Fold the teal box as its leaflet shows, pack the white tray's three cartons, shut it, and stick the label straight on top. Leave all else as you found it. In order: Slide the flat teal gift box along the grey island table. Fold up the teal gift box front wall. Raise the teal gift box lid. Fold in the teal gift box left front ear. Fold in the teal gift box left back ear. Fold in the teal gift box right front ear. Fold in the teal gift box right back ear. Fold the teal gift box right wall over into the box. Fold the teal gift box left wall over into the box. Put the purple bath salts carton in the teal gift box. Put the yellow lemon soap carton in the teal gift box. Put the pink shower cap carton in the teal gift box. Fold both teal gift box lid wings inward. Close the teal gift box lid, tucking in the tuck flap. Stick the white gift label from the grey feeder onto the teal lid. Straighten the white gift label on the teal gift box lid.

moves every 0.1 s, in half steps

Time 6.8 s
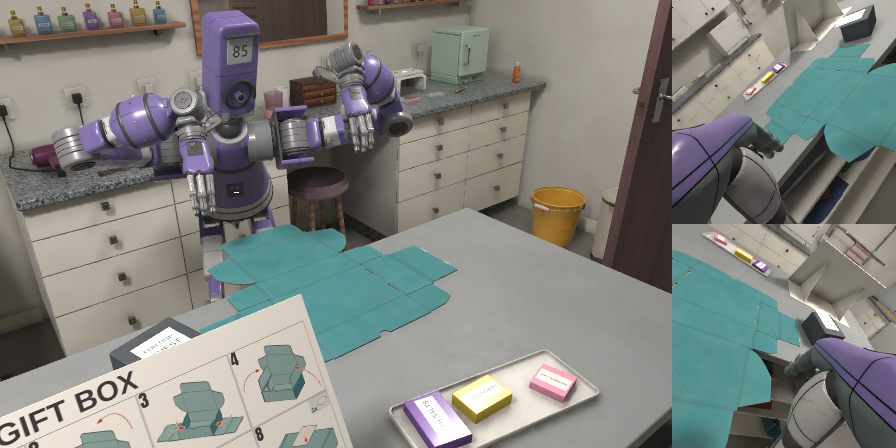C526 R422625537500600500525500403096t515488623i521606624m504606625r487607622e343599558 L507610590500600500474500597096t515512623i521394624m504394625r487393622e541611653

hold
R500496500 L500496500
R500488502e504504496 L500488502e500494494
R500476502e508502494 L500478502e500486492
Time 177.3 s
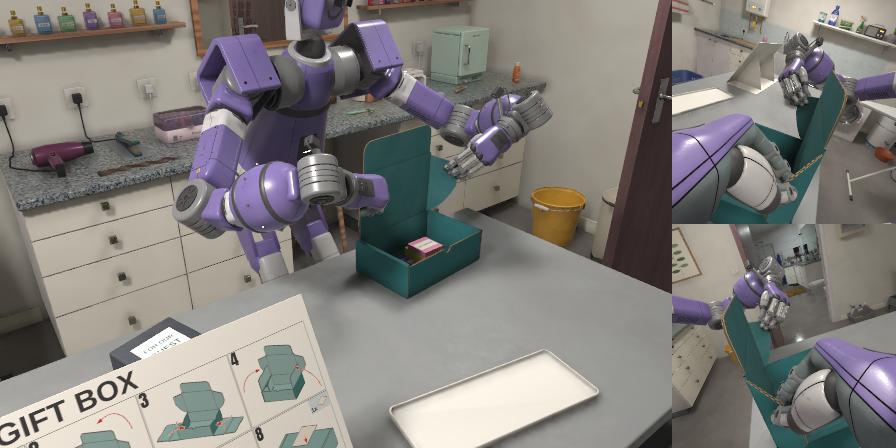C526 R509612501484566573598499522000t516540625i520554625m504551626r488547621e432611491 L563612546431566528538501592000t516460624i520446625m504449625r488454621e583609619

R520500502486472498500r500499499 L494500482494528486500e509484450
R524500504484472498500 L490500478494528486500e513476454
R532500508482474496500e544474483 L484500472492526484500e511476454
R538502515482476494500e540474483 L478500468490526484500e507480454
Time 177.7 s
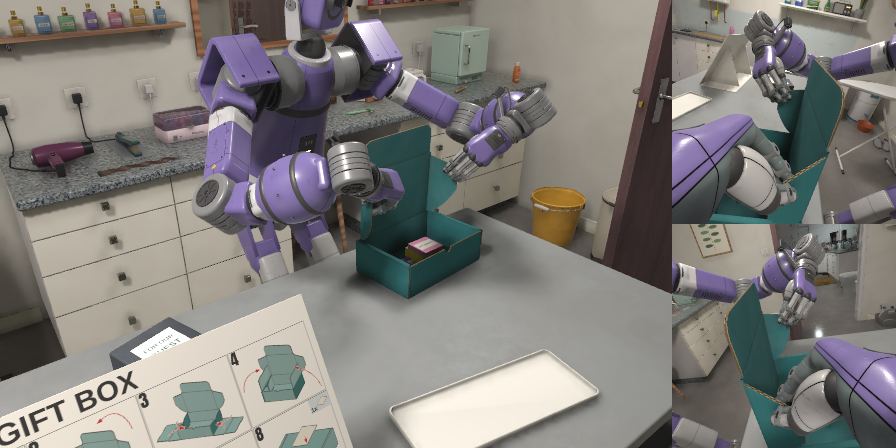C526 R514612502472574561591500541000t515540625i520552624m504552626r487550622e443607488 L561612541444574538556500583000t515461624i520448625m504449624r488452622e585605608

R538502521484478492500i500487494e542482491 L470502470488524486500i499515494m501503499e505480460
R534506514490484494500t502530486i500489495r501494497 L478506470492516492500i500513494r501505497e502484466
R532514498498494498500i499492496 L496514472500506500500r501508496
R530524484506504502500i498494497r502490495 L512524470504496504500
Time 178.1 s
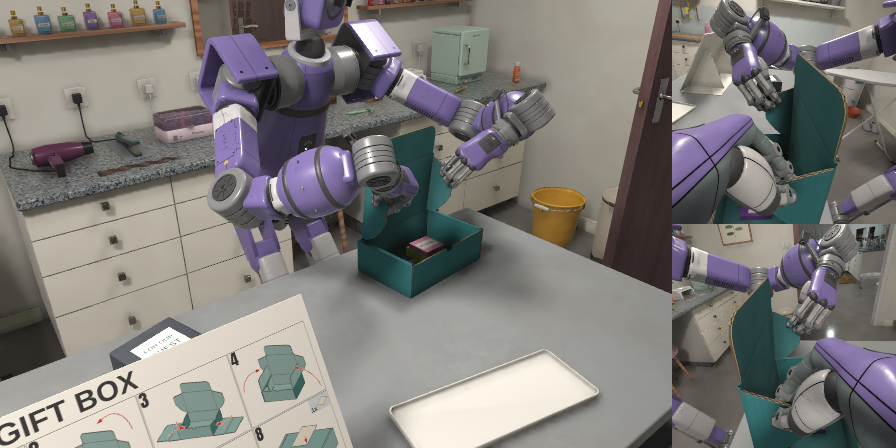C526 R520613502468577555587500550000t514538625i521550623m504552626r487554623e451604486 L559614535451577541564500577000t514462624i523451624m505447626r487449623e586602600

R530530476508510504500 L520528470506490506500i498508497m500507497r501510495
R528534474508512504500 L522532470506488508500
R524536476506514502500 L520534472504488508500t503472487i497507497m500509495
R522538478508516502500 L520536474504486508500t505473488i497509496m500512493r500499501
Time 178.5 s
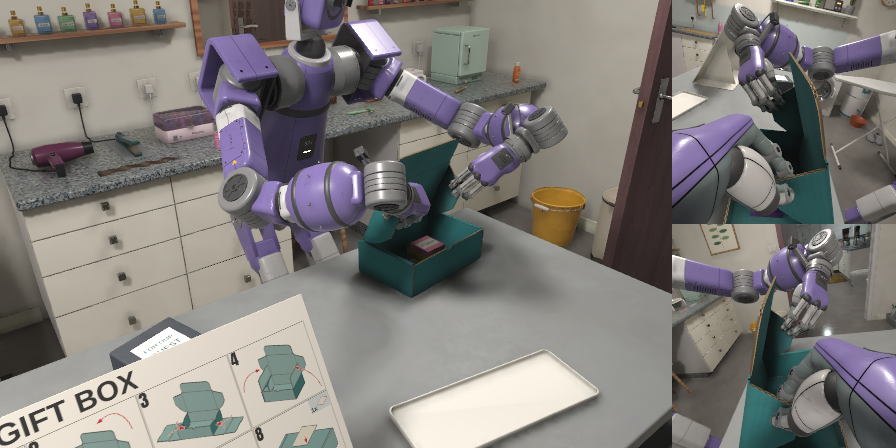C526 R524618497469572562589500545000t514539625i521551624m504552626r487554623e456604487 L563618530445573541560500580000t512460624i522450625m505444627r488458618e584603596

R520540480512518504500 L520538476508482512500
R516542480516522506500 L520540480510478516500
R512544478520528506500t504530486m500488493r502487494 L522542482510472518500t507474488i500510495m501513492
R508544480520532506500 L520540486510468520500
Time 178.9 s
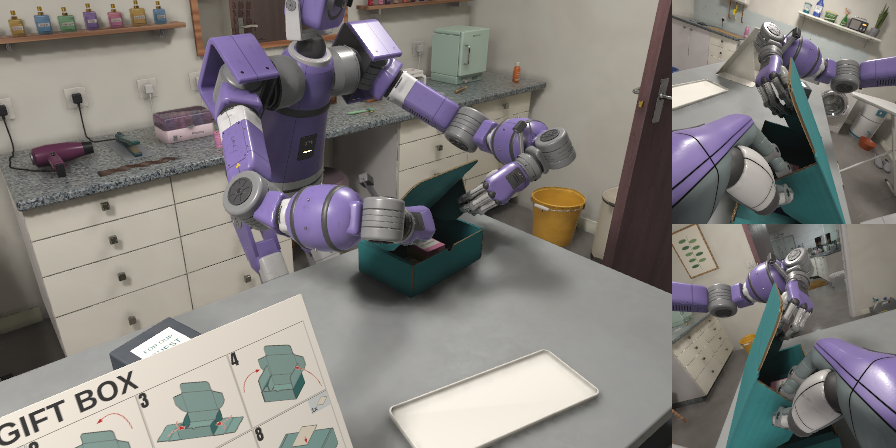C526 R527625493475562574595500532000t514540625i521551624m504554627r486557624e458606489 L567625527432563538548500588000t511460623i521450624m504444627r488456620e582605594

R504542482520534504500t504529487r503485492 L518538492510468522500
R500538484516528504500 L512532494506474518500t508475489i498510496m500515492
Rt504528487m504485491r503483492 L506518496
hold
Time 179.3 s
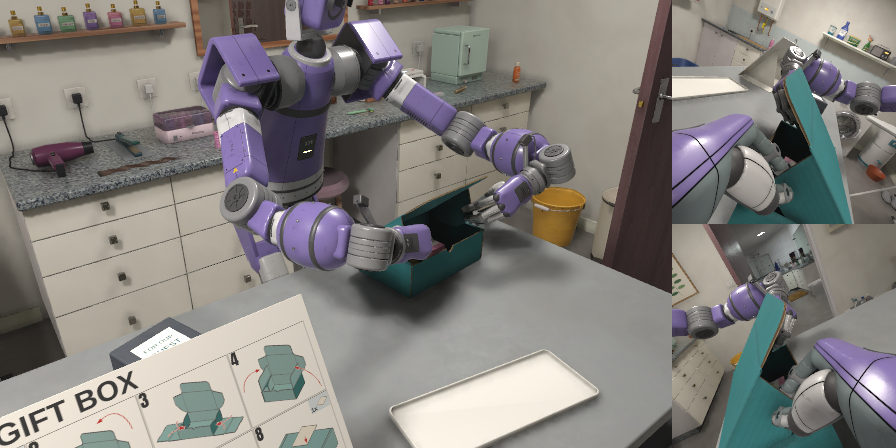C526 R528630491485552584598500518000t514540624i521552624m504555628r486557624e455610491 L569631526420553529534500594000t511458623i521449625m502443628r488456620e581609597

R500508498498506500500 Li498512494m503515491
Rt501527488i499489496m496484490r503492496
Rm495483490r500503502
R500500500500500500500 Lt510476490i500513495
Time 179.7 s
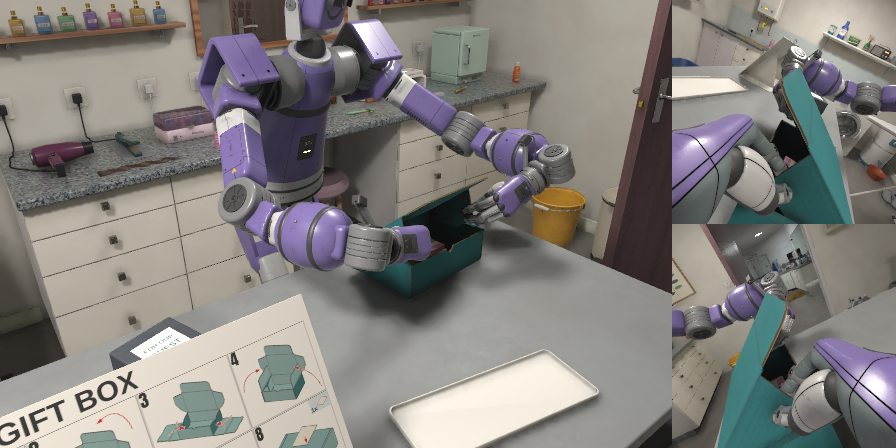C526 R528630491486552584599500516000t515542624i521554625m505556628r489542618e454610491 L569631526420553529534500594000t511458623i519448625m502443628r488456620e581609597

hold
R502502500t503525489m498481488r499502501 L500502498500496500500
L498502498
R500500500500500500500 Lt511476489m503516490
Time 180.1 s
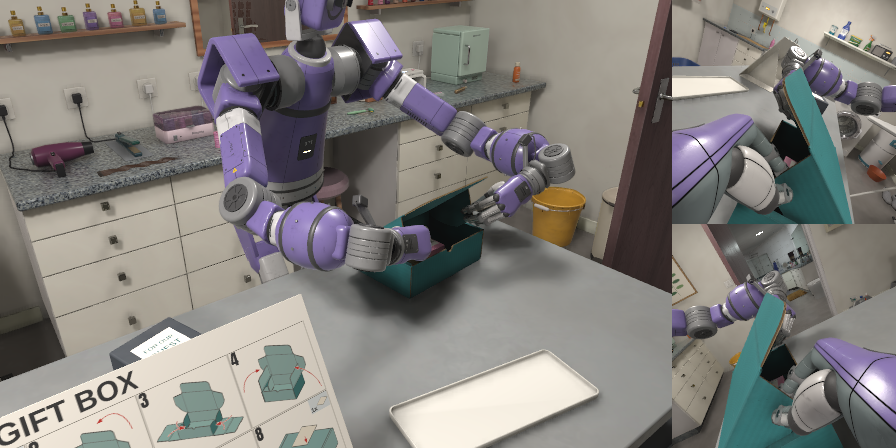C526 R528630490485552584599501517000t515541624i521554625m507556628r488544619e455610491 L569631526420553529533500594000t511458623i519448625m502443628r488456620e581609597

hold
hold
Lm497517490
R500500500500500500500
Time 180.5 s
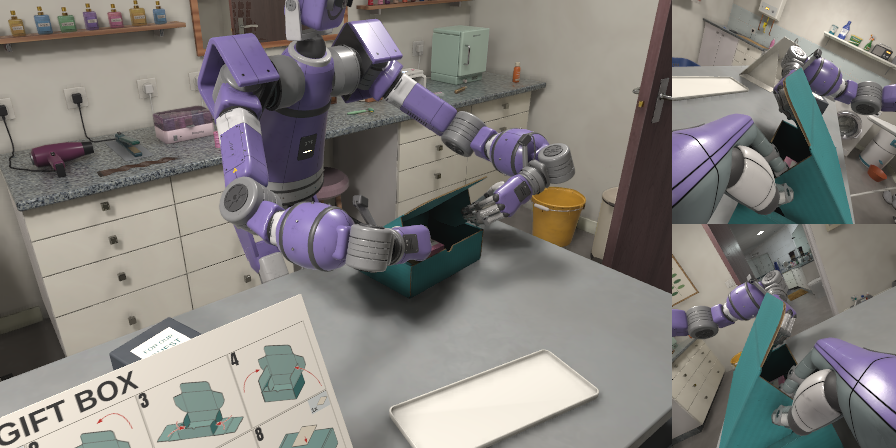C526 R527630490484552584598501518000t515541624i521553625m506556628r488544619e455610491 L569631525420553529533500594000t511459623i519449625m504444627r488456620e581609597

Rt504525489m499481488r500501501 Lt512476489
Lt514474489m503513493
hold
Rt504521492i499492497m501485492r500499500
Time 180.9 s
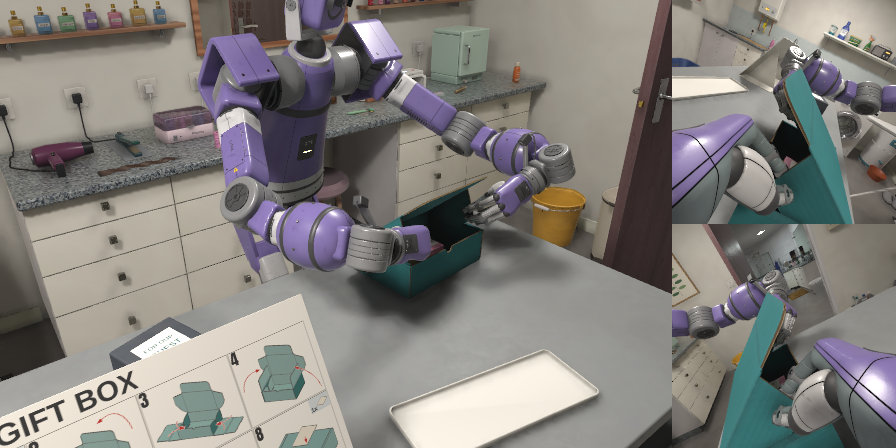C526 R527630490484551584598501518000t514541624i521553625m503556628r488544620e456610491 L569631525420553529534500594000t511460624i519449625m502445626r488456620e581609597

Rt502508497i500497499m501494497r501500500
Rt501500500i500501500m501500500r500501500 Lt514474488m502514491
Rt500499500i500501500m501501500r500502500
Rt500499500i500502500m500502500r499503500
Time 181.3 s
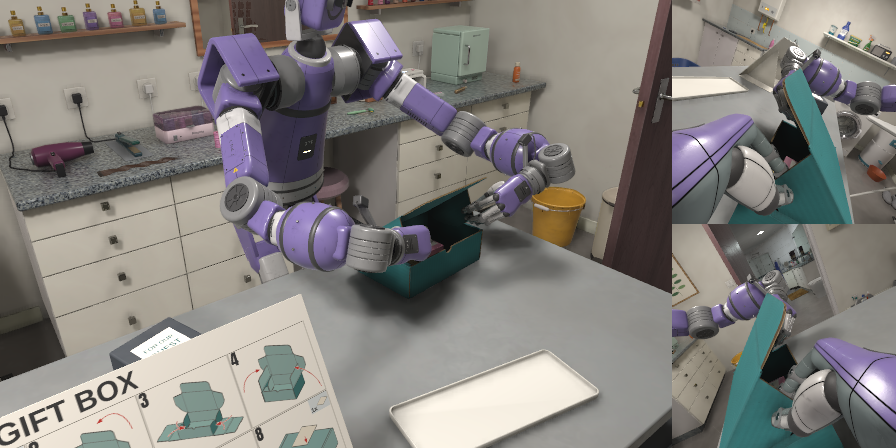C526 R527630490484551584598501518003t514539625i521555625m504558629r488545619e456610491 L569630525420553529534500594000t511460624i519449625m500445626r488456620e581609597

Rt500498500i500502500m500502499r500503500 Li501512495m504512493
Rt500495500i500505500m500505499r499508501
Rt501489499i500510500m501510497r498520502
Rt501486499i500514500m500511497r499523502 Lm503514492
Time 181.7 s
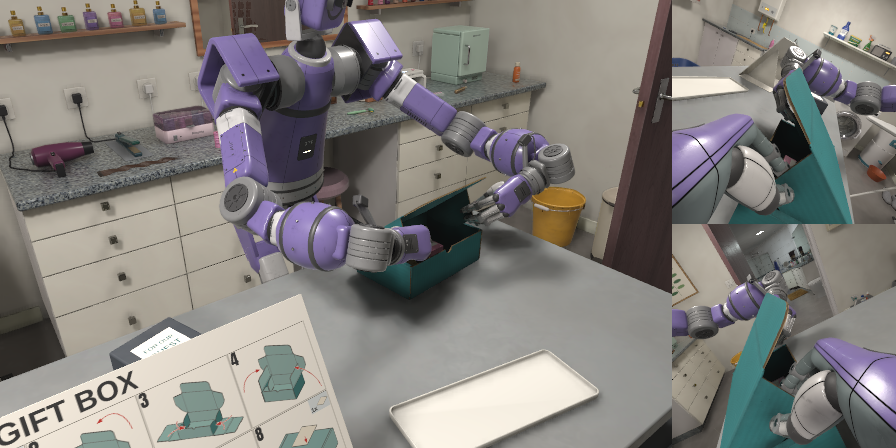C526 R527630490484552584598501518013t514534625i521560625m504563627r487553620e455610491 L569631525420553529534500594000t512460624i521449625m502445626r488456620e581609597

Rt501490499i500509500m500507498r501519500
Rt500495500r501518500
Rr502514500
Rm499497499
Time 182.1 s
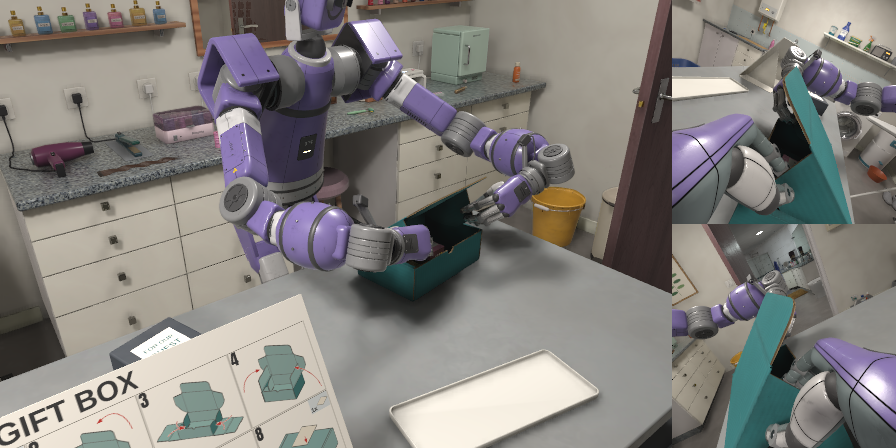C526 R527630490484552584598501518033t515524624i521569625m505574626r487572619e455610491 L569631525420553528533500594000t512459624i521449625m502445626r488456620e581609597

Rm499495498 Lt514475489m503514491
Rm499493498r501506502
R502504498498506498500m499492498
R506506492498512498500m499491498r501505503 Lm500516490
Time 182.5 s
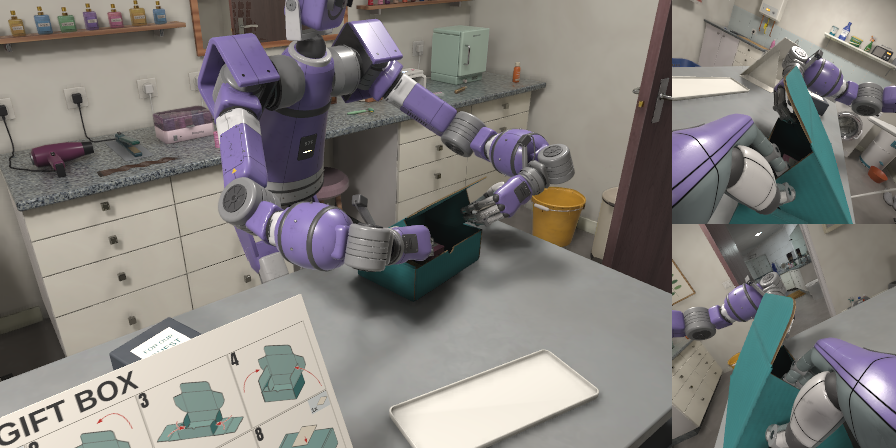C526 R528630490486552584599500516033t515524624i521569625m504574626r488573620e455610491 L569631525420553528533500594000t514459624i521448625m506445626r488456620e581609597

R516506478498520500500m499491498r501504502
R523502462498524500500m500498500r500497501
R513498452492524496500m500502501r499493500
R497494454486518492500m500503501r499493500
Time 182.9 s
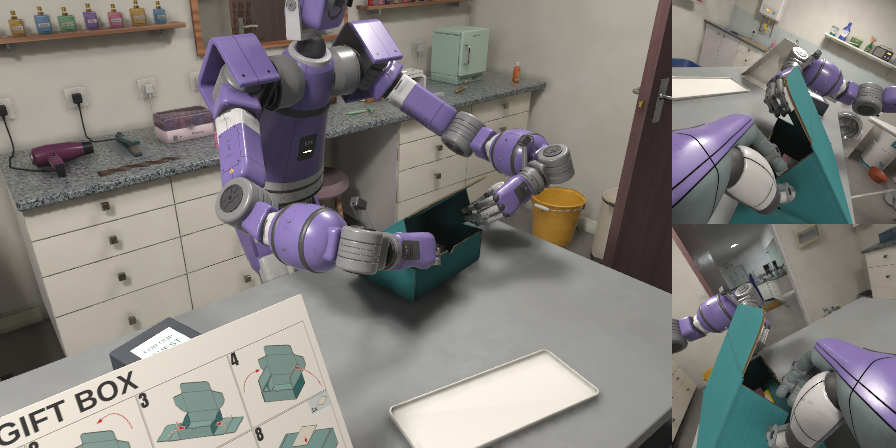C526 R531631482501556583600499499030t515524624i521569625m504568625r488573622e453610490 L569631525420553528533500594000t514459624i521448625m506445626r488456620e581609597

R480492466478504488500
R476490478472490486500
R474488486468484486500
R476486490470484486500 Lt514476489i499513494m500517489
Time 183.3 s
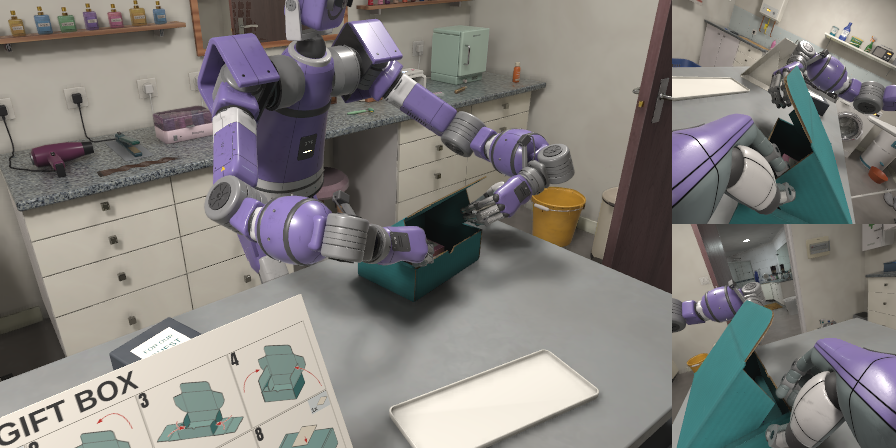C526 R527629477503571571599489507030t515524624i521569625m504569625r488570622e449608489 L569631525420553528533500595000t514459624i521448625m505445626r488456620e581609597

R478484492470486486500
R482480494468488484500
R490474496466494484500 Lm503515491
R496468496468502482500 L502502500
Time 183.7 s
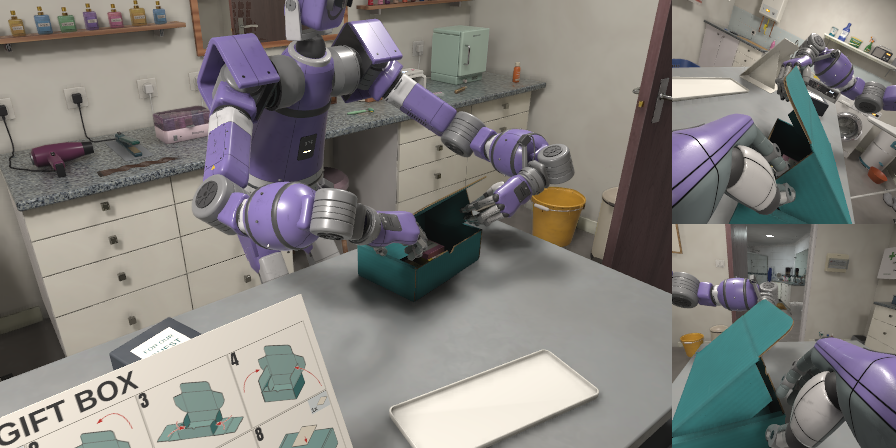C526 R524626476507583555597481516030t515524624i521569625m504569625r488570622e443607488 L569631525420552528533500594000t514460624i521449625m502445626r488456620e581609597

R506464496470510482500
R512460496472514480500
R516460500474516480500e464502506
R518458500474518478500e466502506
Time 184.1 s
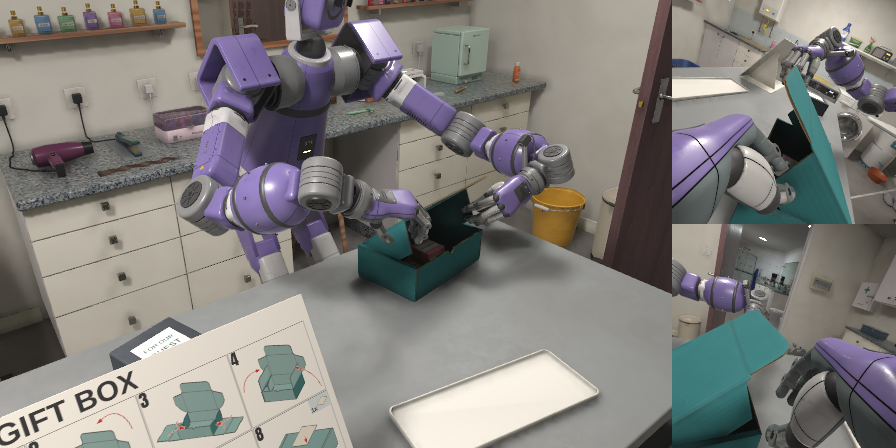C526 R527617474526591533594469512030t515524624i521569625m504569625r488570622e435608489 L569631525419552528533500594000t514460624i521448625m502445626r488456620e581609597

R518460500474518480500
R518462498476518480500
R520462500474518480500
R518460500474518480500
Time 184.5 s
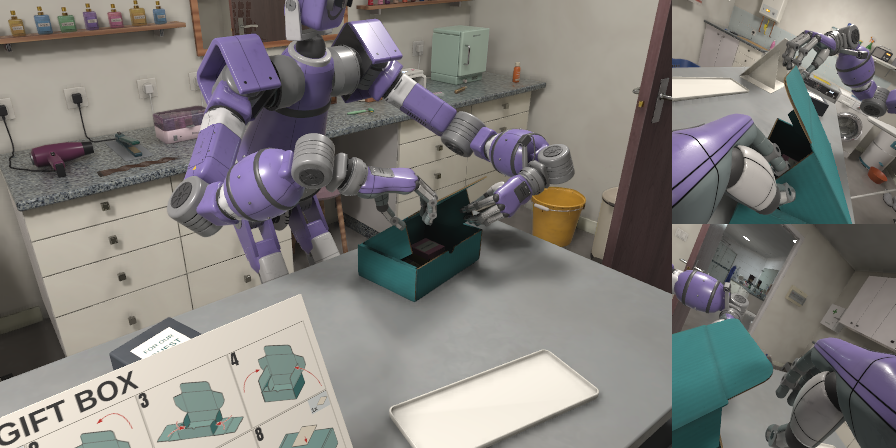C526 R532608473542590511590457507030t515524624i521569625m504569625r488570622e430609490 L569631525419552528533500594000t514460624i521448625m502445626r488456620e581609597

R518460500474518478500
R520462500474518478500
R520462500474518478500 Lm503516490
R522462502474518480500
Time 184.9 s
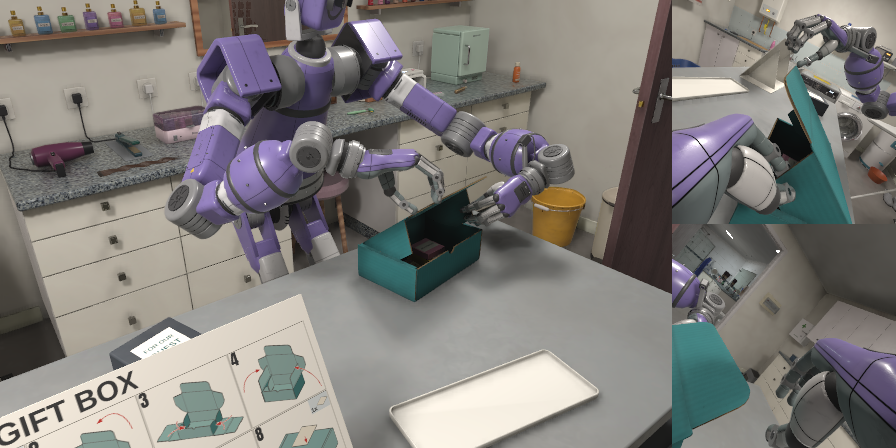C526 R536600472556582489583444504030t515524624i521569625m504569625r488570622e428611492 L569631525420552528533500594000t514459624i521448625m503445626r488456620e581609597

R526466508474518480500
R536470518474518480500
R553484539476518480500
R569498557478516482500 Lt513476489m502517489
